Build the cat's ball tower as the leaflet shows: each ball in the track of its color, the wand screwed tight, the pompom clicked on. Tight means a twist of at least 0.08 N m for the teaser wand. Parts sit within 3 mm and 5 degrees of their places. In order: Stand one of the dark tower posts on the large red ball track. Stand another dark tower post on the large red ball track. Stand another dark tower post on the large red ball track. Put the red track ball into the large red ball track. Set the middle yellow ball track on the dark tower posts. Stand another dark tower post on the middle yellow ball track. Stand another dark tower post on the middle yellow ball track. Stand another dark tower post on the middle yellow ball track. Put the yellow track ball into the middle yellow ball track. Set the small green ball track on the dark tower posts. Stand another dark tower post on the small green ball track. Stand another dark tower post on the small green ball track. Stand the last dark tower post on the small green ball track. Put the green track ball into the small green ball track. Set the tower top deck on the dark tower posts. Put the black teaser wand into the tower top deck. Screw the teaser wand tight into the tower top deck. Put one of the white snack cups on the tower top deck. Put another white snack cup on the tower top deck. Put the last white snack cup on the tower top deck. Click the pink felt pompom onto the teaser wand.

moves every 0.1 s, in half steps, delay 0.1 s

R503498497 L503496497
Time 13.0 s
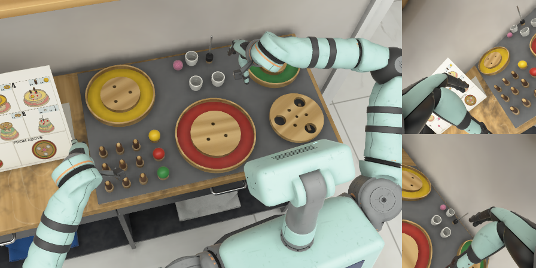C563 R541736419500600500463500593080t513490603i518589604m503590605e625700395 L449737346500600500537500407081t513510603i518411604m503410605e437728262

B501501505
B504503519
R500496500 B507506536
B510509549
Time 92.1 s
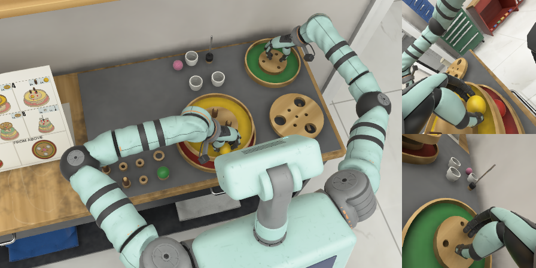C563 R581792468503600499406503533024t512521605i517557605m503558605e635751398 L535780379500600500406500465029t513482604i520440605m505440605e445737346

hold
Ri500501500
Rt500494501i500509501m500503501
Rt500477500i501527498m500518500
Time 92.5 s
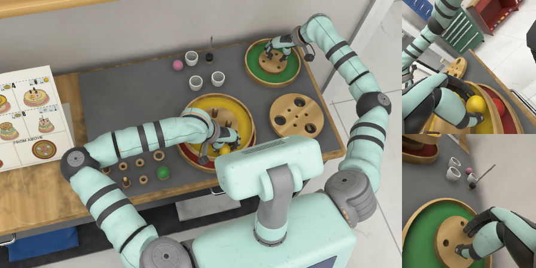C563 R581792468502600499406503533024t512521605i517557605m503558605e635752398 L535781379500600500406500465029t513482604i520440605m505440605e445738345

Rt499461494i500538493m500536495 Lt502492499
Rt499458488i500541486m500542490
Rt499468485i500529486m500534488
Rt501482488i500516490m500519491
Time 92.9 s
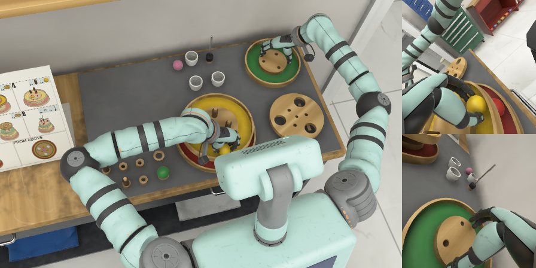C563 R581792468503600499406503533080t512487602i518594600m503589602e635752398 L535781379500600500406500465029t513482604i520440605m505441605e445738345

Rt501492492m500510493
hold
R499498496t501502501i500496503m500496503
R499508496500502500500t500504504i500494504m500495504
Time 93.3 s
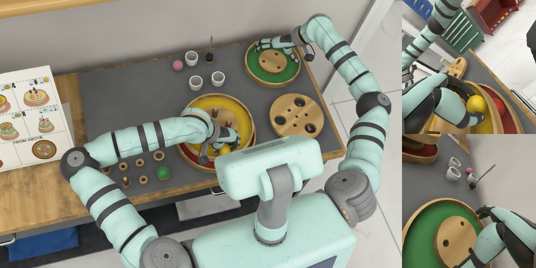C563 R581792468503600499406503533080t512469590i518610590m503609592e635752398 L535781379500600500406500465029t514482604i520440605m505441605e445738345

R499520496t500504504i500495504 Lt500492498
R497524497t500504503i500496503m500497502
R499524498
R500514497t500502501
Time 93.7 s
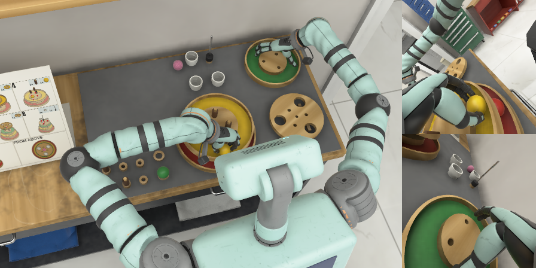C563 R581796468502600499406503534080t513473593i518604594m503604596e635754397 L535781379500600500406500465029t514482604i520440605m505441605e445738345

Rt499500500
Rt500505503i500495503m500497501
Rt500501501i500501500m500501500
Rt500505503i500496502m500497501
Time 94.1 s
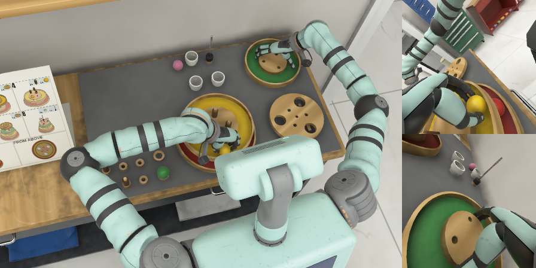C563 R581798468502600499406503534080t512477595i518601597m503602597e635755397 L535781379500600500406500465029t514482604i520440605m505441605e445738345

Rt500498499i500502499m500501500 Lt499493499
Rt500498499
R497494497
hold
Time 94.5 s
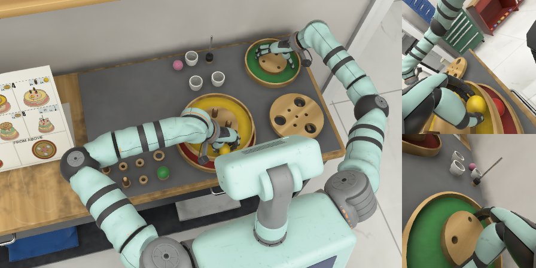C563 R581798468502600499406503534080t513477596i518602596m503603597e635755397 L535781379500600500406500465029t513482604i520440605m505441605e445738345

R499496496
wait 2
Rt500504503i500495504m500495504 L500496497t500496500i500502500m500502500
Rt500505503m500495503 L500494497t501500500i500500501m500501500
Ri500494504m500495503 Lt500501500i500499500m500499500
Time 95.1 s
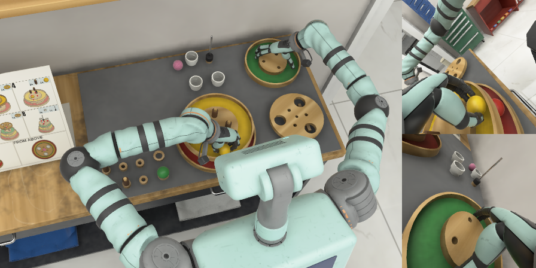C563 R581798468502600499406503534080t512476596i518602597m503602598e635755397 L535781379500600500406500465030t512483604i520440605m505441605e445738345

Ri500497501m500495503 L499492498t500502500i500498500m500498500
Rt500502501m500495503 L500478497t500502500i500497500m500497500
Rt500502501m500500499 L496466495t500503500i500497500m500497500
Rt500502502m500501499 L482462491500504500500t500504500i500495500m500494500
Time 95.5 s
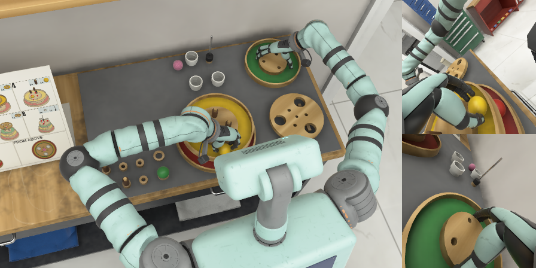C563 R581798468502600499406502534080t513481599i518598599m503597602e635755397 L535779379500600500406500465034t513485605i520438606m505438605e445736346

Rt500502502 L463466487500508500500
Rt500502501i500500501m500501500 L436478481499510498500
Rt500505502i500499500 L414490473500512500500
R497496497500500500500t500507503i500499500 L402496468500514500500t500501500i500499500
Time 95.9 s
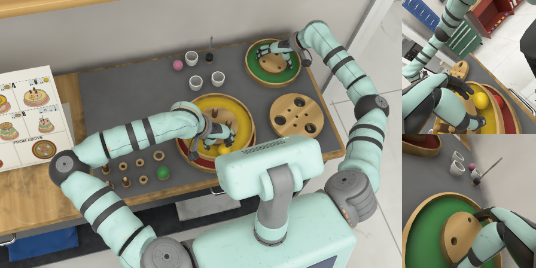C563 R581798468502600499406502534080t512483600i518599599m503598601e635755397 L527772377500600500405500470042t513488605i520433606m505433605e438733339

Rt500505503i500499500 L399500468498516501500
Rt500504502 L399506468498516501500
Rt500501500m500499500 L399510468498516501500
Rt501509502i500496502m500496501 L399514468498516501500
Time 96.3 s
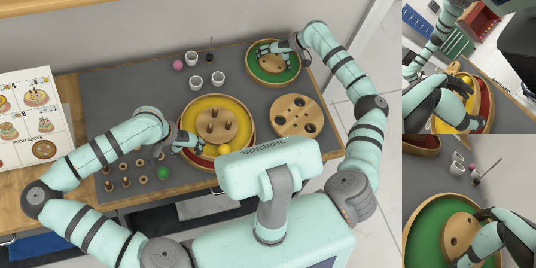C563 R581798468502600499406502534080t512488603i518598599m503598601e635755397 L505773371501600501402501481044t512489605i520433606m505433605e426735321

Rt501516503i500491503m500494501 L398518469498516501500
Rt500521504i500488504m500493502 L398524469498516501500
Rt500519503 L403528469498516501500
L413528472498514501500
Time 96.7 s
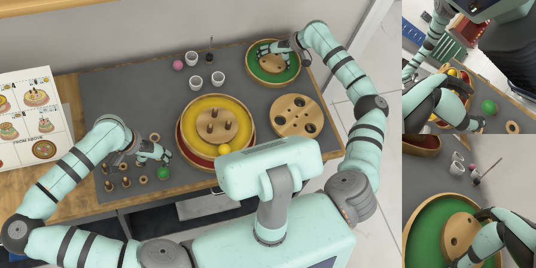C563 R581798468502600499406502534080t513492603i518596600m503596601e635755397 L482777364501600501400501493044t512489605i520433606m505433605e420735303

R500496497m500494501 L424526475498512501500
R500486497 L443530483498510501500
R499476496 L466530487
R494464490500496500500 L485518492500502503500
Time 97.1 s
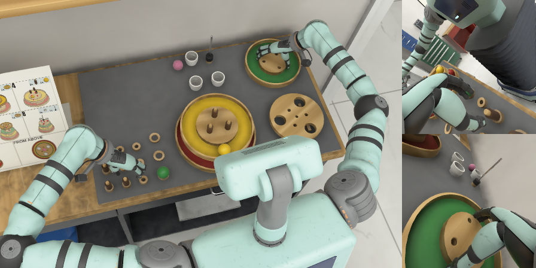C563 R581797468502600499406503534080t512493604i518596599m503596601e635754397 L466783359501600500400501502044t512489605i520433606m505433605e419735294

R489454481500492500500
R477446464500486500500 L500498497
R466444448500482500500
R458442438498480501500
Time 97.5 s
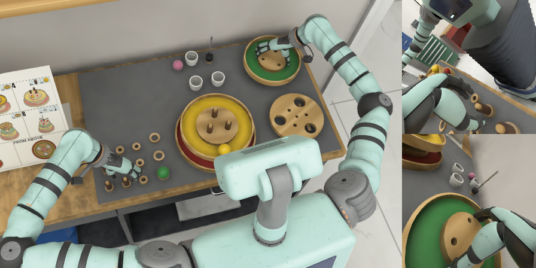C563 R578789464503600499404503528080t512493604i518596599m503596601e637751397 L464786358500600500400500503044t512489605i520433606m505433605e418736293

R452440434498480501500
R450438429498478501500
R448440426498478501500
R447444425500478500500
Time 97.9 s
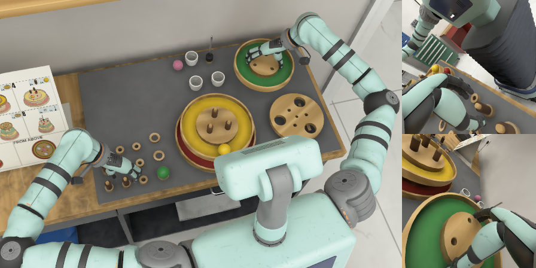C563 R568777450503600500401503513080t512493604i518596599m503596601e639746397 L464786358500600500400500503044t512489605i520433606m505433605e418736293

R447450425498478501500
R444460422498478501500
R443468417498478501500
R442476416498478501500
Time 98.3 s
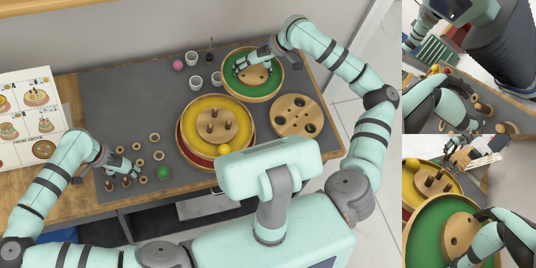C563 R555767433503600501400503497080t512493604i518596599m503596601e636742398 L464786358500600500400500503044t512489605i520433606m505433605e418736293

R440482417498478501500
R440490417498478501500i499490504m501493502
R440496417498478501500
R447498425498480501500
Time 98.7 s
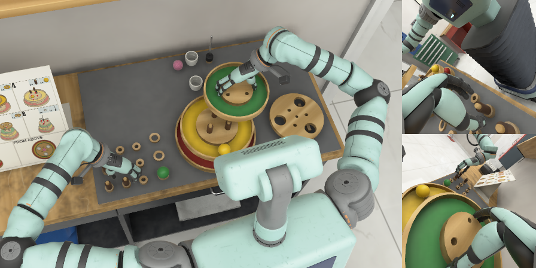C563 R542764415503600501402503480080t512493604i518596599m503596601e630741401 L464786358500600500400500503044t512489605i520433606m505433605e418736293

R456502435500482500500
R471508454500488500500
R484516472498494501500
R494510487498496501500
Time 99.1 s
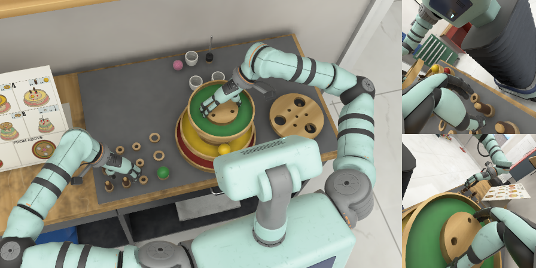C563 R532765402503600501405503468080t512493604i518597600m504596601e621742404 L464786358500600500400500503044t512489605i520433606m505433605e418736293

hold
R500496497
hold
hold
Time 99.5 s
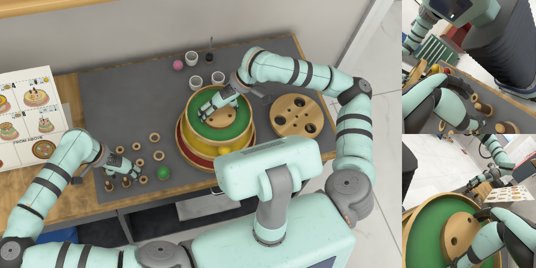C563 R531767400503600501406503466080t512493604i518597600m504596601e620744404 L464786358500600500400500503044t512489605i520433606m505433605e418736293

hold
R506496500 L503496500
hold
L504498499
R502496499
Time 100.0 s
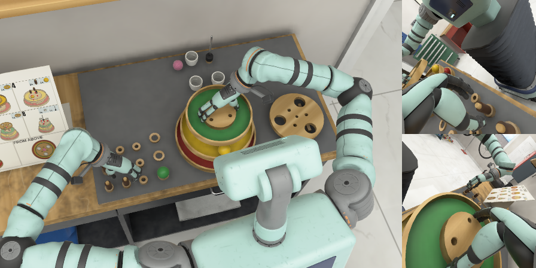C563 R531767400503600501406503466080t512493604i518597600m504596601e621744404 L464786359500600500400500503044t512489605i520433606m505433605e418736293

hold
L502496499
R503500497 Lt500495500i500505500m500505500
R502506496501502502500
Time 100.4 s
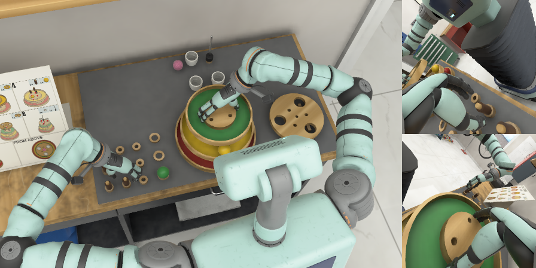C563 R531767400503600501406503466080t512493604i518597600m504596601e621744404 L464786359500600500400500503044t512489605i520433606m505433605e418736293

R502508496503502503500 Lt500495500i500505500m500505500
R502510499 Lt500495500i500505500m500504500
R502512499 Lt500498500i500502500m500502500
R502512499 Lt501491499i499506499m500505499
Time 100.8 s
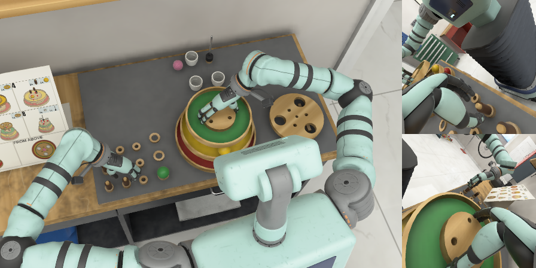C563 R531770400501600502406502467080t512493604i518597600m504596601e621746403 L464786359500600500400500503031t513483605i520439606m505439605e418736293

R502506499 Lt500499500i500502500m500501500
R503500497 Li500500499
Li500498500
Lt500501500
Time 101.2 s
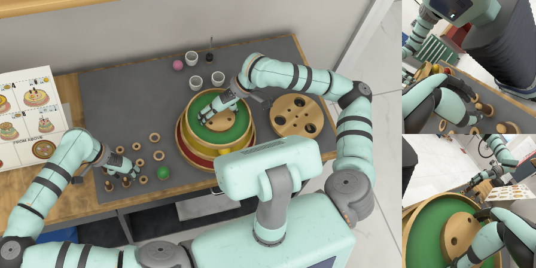C563 R531772400501600502406502467080t512493604i518597600m504596601e622747403 L464786359500600500400500503027t513480604i520441605m505441605e418736293

hold
Rt500508502i499494502m500496501 L502504499t500495500i500504500m500505500
R502496499t499500500i500500501m500500501 L502518499
R502494499t500499499i500501499m500501499 L502528496t500495500i500504500m500505500
Rt500499499i500502498m500502498 L502530496t500496500i500504500m500505500
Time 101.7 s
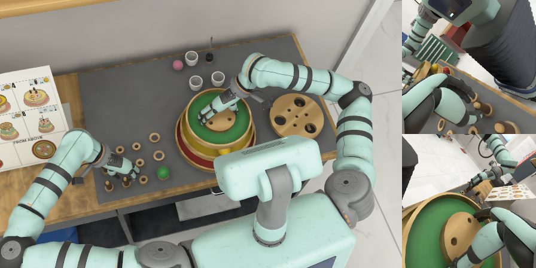C563 R531772400501600502406502467080t512491604i518597599m503597602e622747403 L464788359500600500400500503022t513478605i520443605m505444605e418737294

R502486499t500499499i500502498m500502498 L502522499t500496500i500504500m500505500
R502470499t500497499i500503498m500503498 L502508499t500496500i500504500m500505500
R510462499500498500500t500490495i500506496m500506496 L502500499t500496500i500505500m500505500
R525462505500494500500t501488494i500504497m500504497 Lt500498499i500501500m500501499
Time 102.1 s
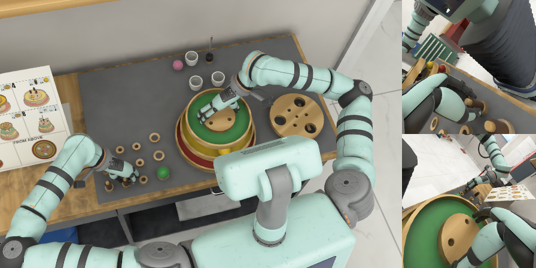C563 R531769400501600502406502467080t512490602i518600597m503599600e621745403 L464793359500600500400500503014t513474605i520447605m505449606e418740294

R546470514500490500500t499490494i500501499 Lt500494498i499502499m500502498
R569484523500488500500t499494497 Lt501492497i499503498m500503497
R587494528498486501500t500497498
R596498529498482501500t501498499 Lt500492498i500504499m500504499
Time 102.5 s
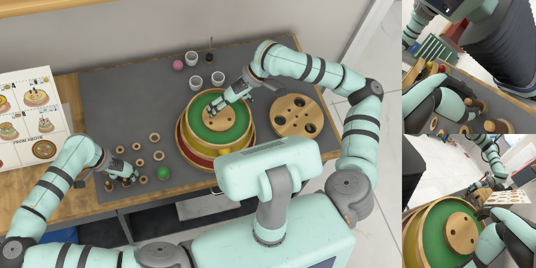C563 R541763403501600502408502461080t512478596i518603595m503603597e629742401 L464794359500600500400500503012t513473604i520447605m505449605e418740294

R598500529499482498500 L503490497
R598502529499482498500 L502478499
R597512531499482498500 L504466502
R593530529499482498500 L511456504e503482516
